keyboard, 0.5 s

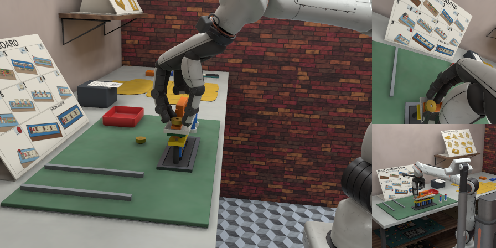R -8 235 799, -1 100 -1, -79 0 61, 28, tips 22 42 177, 34 91 178, 9 91 178, -14 58 91, -30 56 84. Base. Camera 368, 1 30 95, 100 -4 0

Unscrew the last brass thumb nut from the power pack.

> d1 f1 x8 thumb 0 5 0 index 0 -5 0 middle 0 -5 0 ring 0 0 2
